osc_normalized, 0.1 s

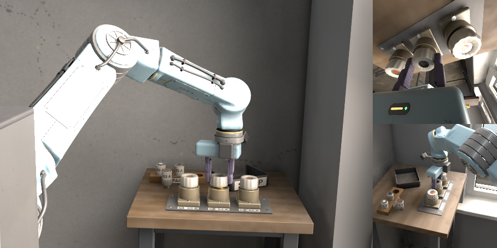R 573 -353 69, 0 -1 -100, -22 -97 0, 41. Camera -555 -280 414, 98 3 -19, 3 -100 2

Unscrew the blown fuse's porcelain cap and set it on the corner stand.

[0.024, 0.002, 0.000, 0.000, 0.000, 0.286, 0.12]
